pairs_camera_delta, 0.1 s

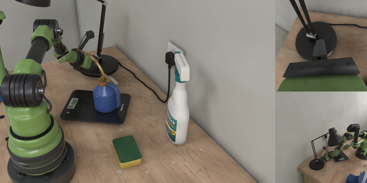R -173 -122 1256, 52 4 86, 79 35 -50, 0. Camera 692, 0 -81 -58

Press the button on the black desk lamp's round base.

position x=+0 y=+13 z=+9 grip=+1
